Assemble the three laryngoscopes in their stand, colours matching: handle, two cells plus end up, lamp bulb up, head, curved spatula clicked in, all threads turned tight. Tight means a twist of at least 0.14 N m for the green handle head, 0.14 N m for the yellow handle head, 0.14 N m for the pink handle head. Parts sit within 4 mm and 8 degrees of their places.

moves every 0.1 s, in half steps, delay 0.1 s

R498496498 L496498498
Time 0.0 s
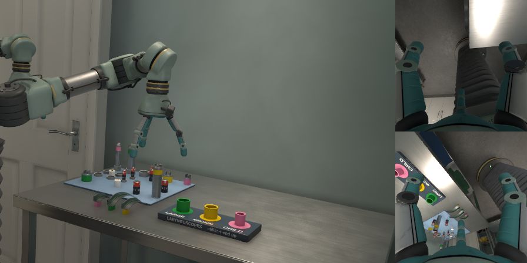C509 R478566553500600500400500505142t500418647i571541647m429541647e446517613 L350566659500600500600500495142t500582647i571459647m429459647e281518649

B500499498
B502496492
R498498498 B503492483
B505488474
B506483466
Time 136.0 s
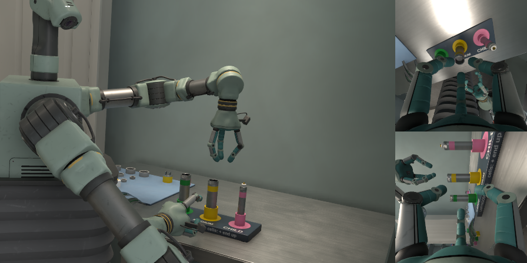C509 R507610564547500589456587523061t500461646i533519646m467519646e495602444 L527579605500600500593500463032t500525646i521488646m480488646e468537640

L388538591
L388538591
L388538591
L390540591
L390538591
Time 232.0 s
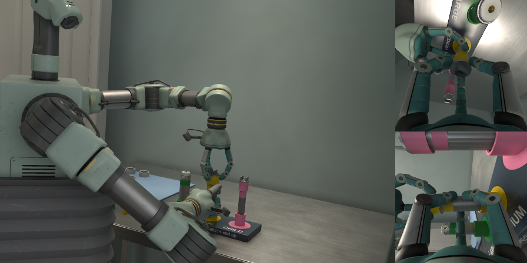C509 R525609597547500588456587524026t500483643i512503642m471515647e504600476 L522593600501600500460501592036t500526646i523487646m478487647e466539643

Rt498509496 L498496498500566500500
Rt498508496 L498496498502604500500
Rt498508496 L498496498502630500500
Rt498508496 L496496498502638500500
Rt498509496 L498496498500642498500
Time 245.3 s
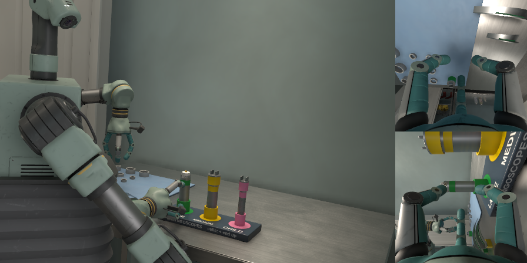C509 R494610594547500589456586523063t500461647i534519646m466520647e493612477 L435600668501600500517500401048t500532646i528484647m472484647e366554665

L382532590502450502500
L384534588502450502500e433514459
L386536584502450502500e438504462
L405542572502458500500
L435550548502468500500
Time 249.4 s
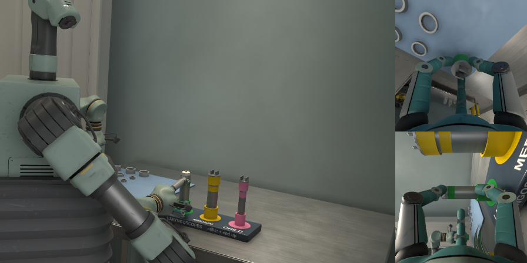C509 R499609602547500588456587524063t500461647i534519646m466520647e495610484 L412616687500600500561500421035t500526646i522488646m477487646e349561655

R520496533t500504500i497498500m504498500 L609450401500504500500e579472547
R511496521t500512500i490494500m511494500 L611450401e589462550
Rt500512500i490494500m511494500 L609450401
Rt500512500i490494500m511494500 L609450401498502500500
Rt500503498i495497498m507496497 L609450401498502500500
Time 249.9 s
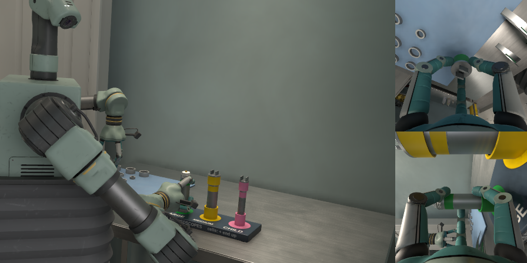C509 R503609609547500588456586524045t500470647i527515647m473516647e496608489 L434607669500600501560501420035t500526646i522488646m477487646e364555664

Rt500513493i482490491m521488489 L611450401498504500500
R500498500t500523487i471485481m533480478 L611452401
Rt500525487i471485480m535479476 L611452399
Rt500523489i475491485m538477475 L611452399498502498500
Rt500517492i481499491m539476474 L613452399
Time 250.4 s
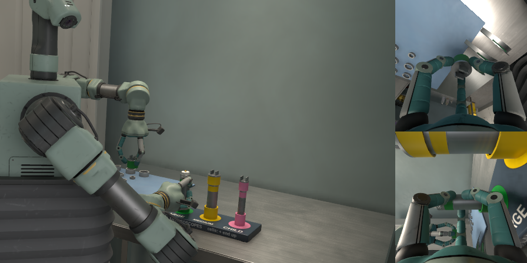C509 R503609609546500589455586524024t500484641i511497637m473517647e496608490 L458597648499600500558501418035t500526646i521488646m477487646e395534671

Rt500515493i483503494 L613452399498502498500
Rt500514493i484505494m539475474 L613452399500504500500
L613452399
Ri483507493 L611452399
L611452399498502498500
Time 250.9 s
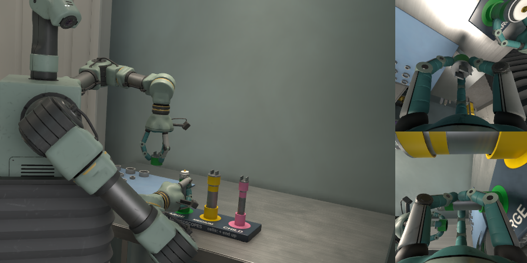C509 R503609609547500588455586524022t500486641i510497638m472517647e496608490 L478589632499600500557501418035t500526646i521488646m477487646e419523667

R498498498t499512494i483509494m538474474 L607458403498502498500
L598468410498504498500
Rt499511494i483511494m537474474 L573494433
Rt499510495i484512495m537474475 L545516457
Rt499509496i485513496m536475476 L519524479
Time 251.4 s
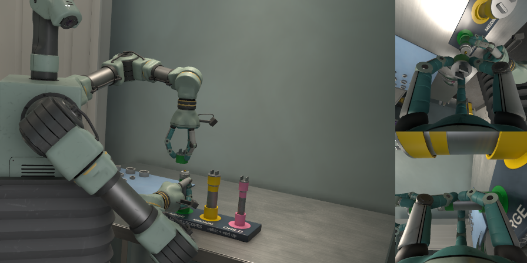C509 R503609609547500588455586524022t500486641i509497638m472517647e496608490 L499582614499600500555500416035t500526646i521488646m477487646e443516656

Rt499508496i486514496m535475476
Rt499508496i486515497m535475477
Rt499507497i487517498m534475478
Rt499506497i488518498m533475478
Rt499506498i488519499
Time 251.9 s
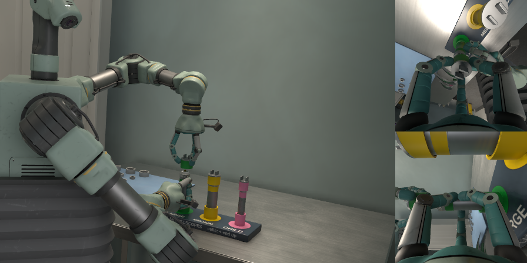C509 R503609609547500588456586524022t500485642i510497639m472517647e496608490 L502585612500600500555500416035t500526646i521488646m477487646e446518654

Rt499505498i489517499m532476480 L498498498i488506495m513506495
Rt499505498i488516498 L496502502500498500500
Rt499505497i488515497m532477480 L494508506500496502500
Rt499504498i488514497m531478481 L494514506
Rt499504498i489514497 L494518504500496500500
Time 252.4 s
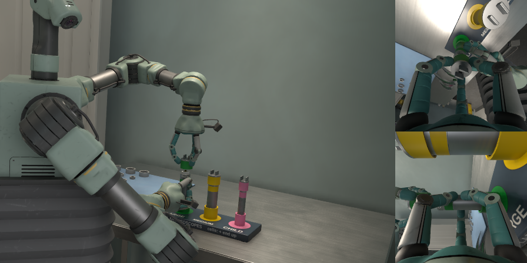C509 R503609609547500588456587524024t500484642i512501641m472516647e496608490 L501586612500600499555500417035t500526646i522488646m477487646e446518655

Rt499505498i487513497m532478480 L496522500
Rt499507497i486512496m534477479 L496524498
Rt499508496i484511494m536476475 L498524498
Rt499508497m535476477 L498522498
Rt499507497i484512495
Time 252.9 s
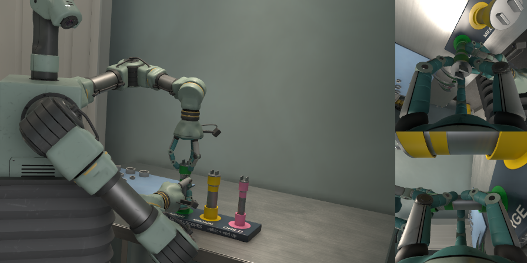C509 R503609609547500588456587524024t500484642i512501641m472516647e496608490 L501591613499600499557500418035t500526646i522488646m477487646e446521656

Rt499507497 L498506498
Rt499507497m535477477
Rt498506497i485512495
Rt498506497
Rt498506498i486512496m534478478
Rt498506498 L498500498502508500500
Rt498506497i485512495m535477477 L498500498502542500500
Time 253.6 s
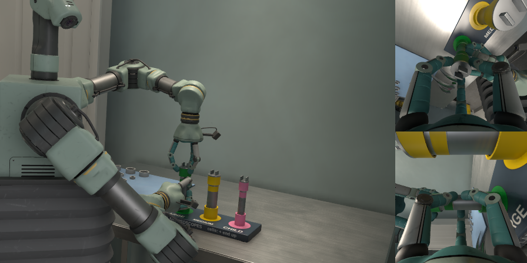C509 R503609609547500588456586524024t500484642i512501641m472516647e496608490 L501593613500600499557499418035t500525646i522487647m477487646e446522656

Rt498506498m534478478 L498500498500582500500
Rt498505498i486512496m534478479 L498500498500614500500
Rt498504498m533478479 L498498498500630500500
Rt498504498i487512496 L498498498500638498500
Rt498504498m533479480 L498500498500640498500
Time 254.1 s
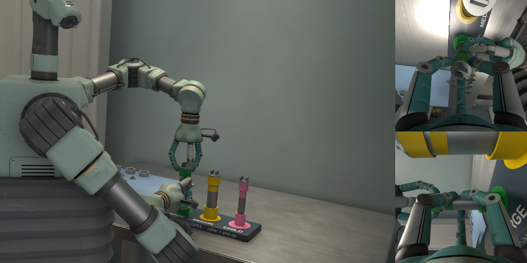C509 R503609609547500588456586524025t500484643i512501641m472516647e496608490 L501593613500600499511499401035t500525646i522487647m477487646e446521655

Rt499504498m533479479 L498500498500640500500
Rt498505498i486512496m534478478 L498500498500640500500
Rt498506497i485512495m535478477 L498498498500640500500
Rt498506497i484511494m536477476 L498498498498640500500
Rt498506497 L498500498498638498500
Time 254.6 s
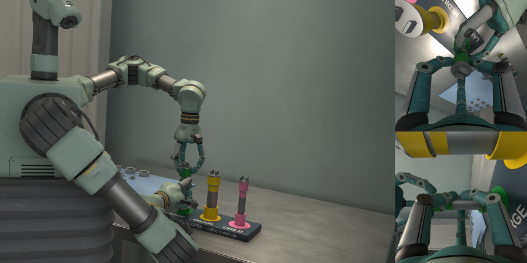C509 R503609609547500588456586524025t500484642i513501641m472516647e496608490 L501593613500600499420499440035t500525646i521487646m477487646e446518655

Rt498507497i483511494m537477475 L498500498500632498500t500494498i491505497m511504496
Rt498507497m537477474 L498498498500598498500t500498499i497502499m504501499
Rt498507497i482511494m538476474 L498496498t500501500i501500500m499500500
Rt498507497 Lt500502500i502499500m498499500
Rt498507497 Lt500503500i503498500m497498500
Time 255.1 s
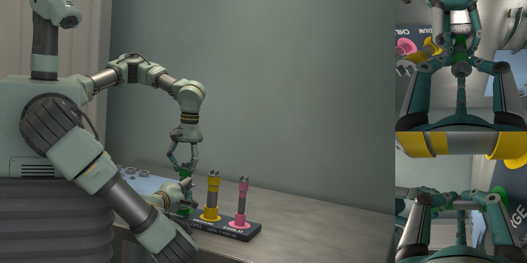C509 R503609609547500588456586524025t500484642i513501641m472516647e496608490 L501593613500600499400500503037t500527646i522487646m476487647e446517654

Rt498507497 Lt500503500i503498500m497497500
Rt498507497m537477474 Lm498498500
Rt498506498i483511494m537477475 Li503498500
Rt498506498 Lt500501500i502499500
Rt498506497 L498496498500494500500t500501500
Rt498505498i484512495m536478476 L498498498500456502500t500501500
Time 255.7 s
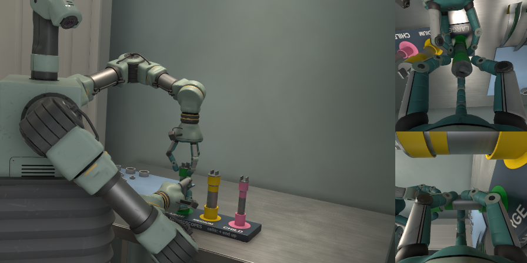C509 R503609609547500588456586524025t500484643i512501641m472516647e496608490 L501593613500600499400500506046t500530646i527484647m472485647e446517654

Rt498505498i485512495m535478477 L498498498500412502500
Rt498504498 L498498498500376502500
Rt498504498 L498496500502358502500
Rt498504499i486512496m534478478 L498496498502352502500e502510502
Rt498505498i485512495m535478477 L498496498500350502500
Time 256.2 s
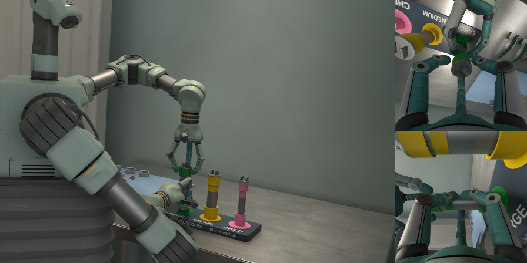C509 R503609609547500588456586524025t500484643i513501641m472516647e496608490 L501593613499600499411499454047t500531646i527484647m472485647e446518655

Rt498506498i484511495m536478476 L498498498500350502500
Rt498505498 L496496498500350502500
Rt498505498i485512495m535478477 L496496498502350502500
Rt498504498 L496498498502350502500
Rt498504498i486512495m534479478 L498498498502350502500
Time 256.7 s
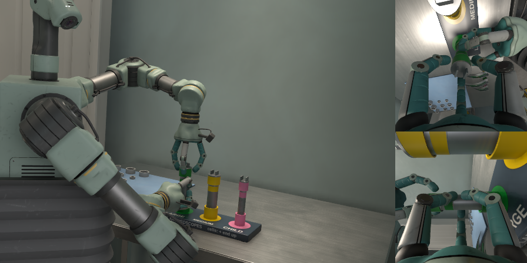C509 R503609609547500588456586524025t500484643i513501641m472516647e496608490 L501592613499600498492498400047t500531646i527484647m472485647e446521656

Rt498504498 L498498498500350500500
Rt498505498 L498496498500348500500
Rt498506497i483511494m536478475 L498498498500348500500e502512502
Rt498507497m537477474 L498496496500350502500
Rt498507497i482511493 L498496496500350502500
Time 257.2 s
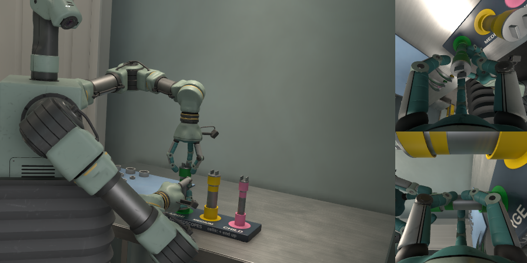C509 R503609609547500588456586524025t500484642i513501641m472516647e496608490 L501592613500600498580499440047t500531646i527484647m472485647e445524657

Rt498507497i481510493m538476473 L498496496500350502500
Rt498507497 L498498498502350502500
Rt498507497 L496498498500350502500
Rt498507497 L496498498500350502500
Rt498507497 L496496498500348502500
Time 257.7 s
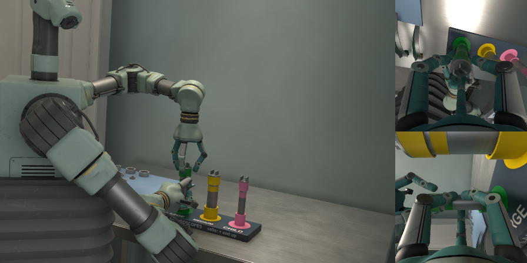C509 R503609609547500588456586524024t500484642i512501641m472516647e496608490 L501592613500600499589500545047t500531646i527484647m472485647e446528658

Rt498507497 L498496498500356502500t500496500i497502500m504502500
Rt498506497i482511493m538477473 L498498498500394502500t500495500i496503500m505502500
Rt498506497 L500500498500438502500i496503500m505502500
Rt498506497 Lt500495500i496503500m505502500
Rt498507498i481511493m539477473 Lt500501500i499500500m502501500
